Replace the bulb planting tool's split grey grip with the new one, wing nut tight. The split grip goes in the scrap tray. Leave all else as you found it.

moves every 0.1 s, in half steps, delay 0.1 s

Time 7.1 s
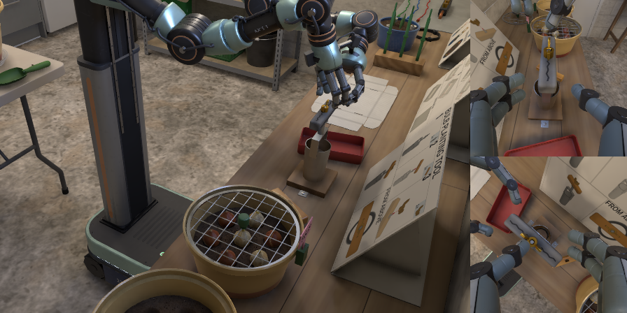C537 R563629486531595509528500404048t500467646i512532647m488532647e478605510 L569642510458550424412500548057t500537646i512463647m488463647e525611596

R517522494498500505500 L485512478t500495500i500505500m500505500
R509520495497500503500 L488508485t500495500i500506500m500506500
R503518497 L491504493t500495500i500506500m500506500
R498518501 L495502498t500494500i500506500m500506500
R497516503 L496500499t500494500i500506500m500506500
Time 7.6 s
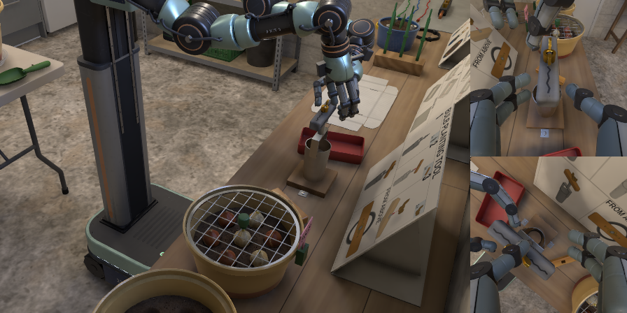C537 R568635484525597507529500404048t500467646i512532647m488532647e481599508 L566646505459550424412500548042t500530646i512471647m488471647e524610593

R496514501 Lt500494500i500506500m500506500
R498510501 Lt500494500i500506500m500506500
Lt500494500i500506500m500506500
Lt500494500i500506500m500506500
Lt500497500i500506500m500506500
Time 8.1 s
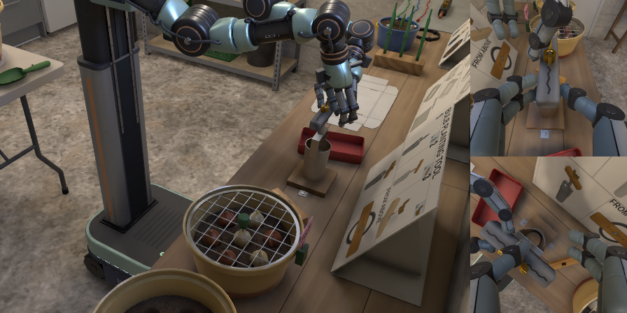C537 R568639484525597507528500404048t500467646i512532647m488532647e480600508 L566646504459550424412500548025t500521646i512479647m488479647e524610593

Lt500495498i500504498m500504498
Lt500486494i500510496m500510496
R496498501 Lt500478490i500516493m500516493
R495498504 L494496502t500477489i500517493m500517493
L495496504i500518493m500517493
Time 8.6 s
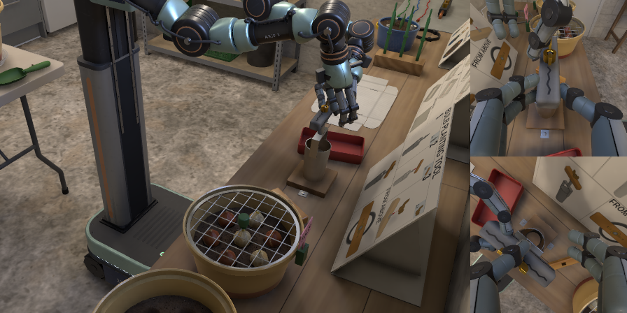C537 R568639484525597507528500404048t500467646i512532647m488532647e480600508 L566646504459550424412500548020t500519645i512481646m488481646e524610593

hold
R497496503 Lt500478490
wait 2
R499498520
R498496535
R485496542
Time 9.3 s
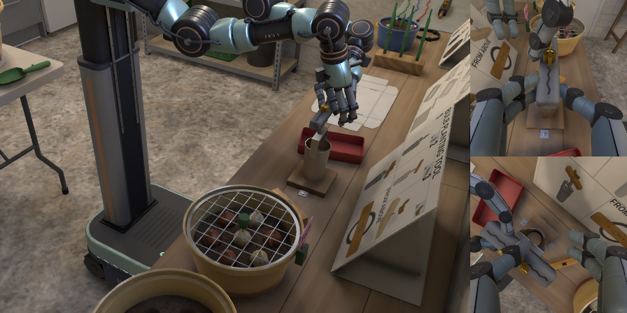C537 R568639485525597507528500404048t500467646i512532647m488532647e480601509 L566646504459550424412500548020t500519645i512481646m488481646e523610593

R469498533
R456500520t500498500
R451500499t500497500
R454500479t500497500
R464500464
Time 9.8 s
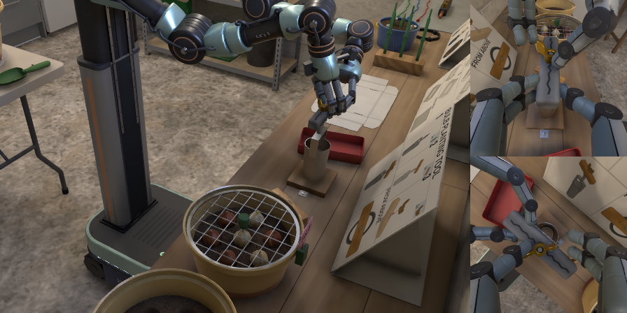C537 R559639491526596507528499404048t500467645i512532647m488532647e475611515 L566646505459550424412500548020t500519645i512482646m488481646e523610593

R482498456t500499500
R499496456
R518496462t500502500
R533496473t500503500
R542496491t500504500
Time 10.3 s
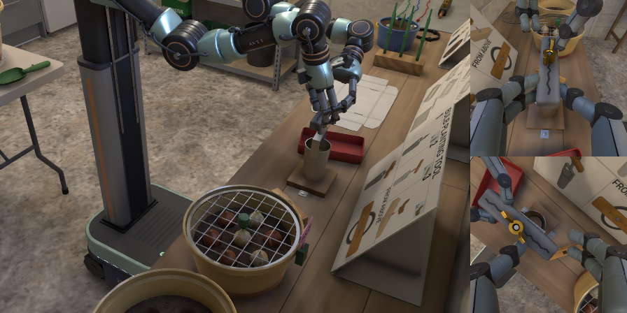C537 R559639481525597507529500404051t500463646i512532647m488532647e476607507 L566646504459550424412500548020t500519645i512481646m488482646e523610593

R542496510t500505500 L495498504500500500500
R536496529
R526496542t500503499
R507496549 L494496502
R488498549t500499500
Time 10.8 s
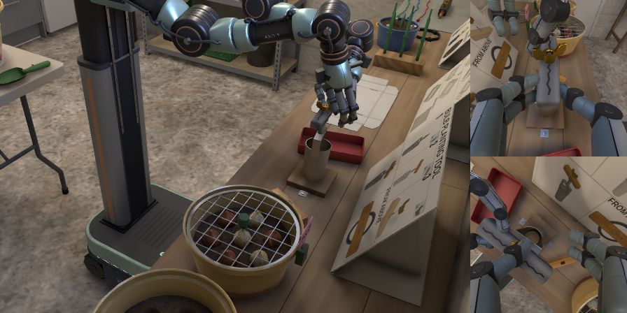C537 R568639484525597507529500404045t500470645i512532647m488532647e480600508 L566646505459550424412500547020t500519645i512482646m488482646e523611593

R470500541t500497501
R456500527t500495501
R450500503t500494501
R452500486
R463500469t500496500
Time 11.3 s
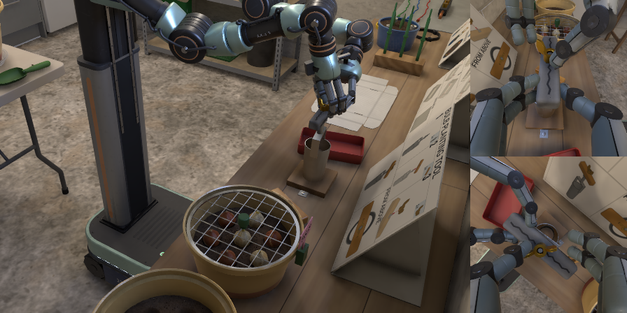C537 R560638491526596507528499404048t500467646i512532647m488532647e475611515 L566646505459550424412500548020t500519645i512482646m488482646e523610593

R476498458
R494498453
R512496457t500502500
R528496471t500504500
R538496488t500505500
